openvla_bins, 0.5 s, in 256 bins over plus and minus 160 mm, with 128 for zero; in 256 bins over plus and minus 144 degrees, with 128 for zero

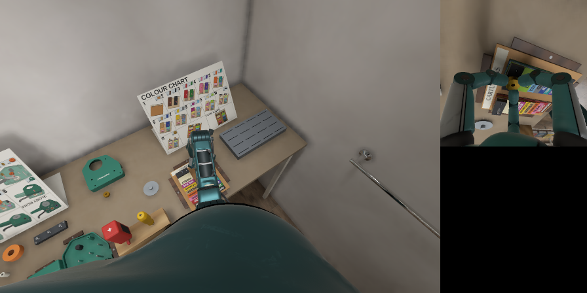R -87 70 902, 4 62 78, 41 70 -58, 19, tips 0 -19 136, 15 9 135, -15 9 135. Base. Head 9 57. Camera 831, 0 -54 -84

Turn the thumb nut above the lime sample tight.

129 128 128 128 114 106 41 128 122 130 133 131 130 123 132 130 128 128 128 128 128
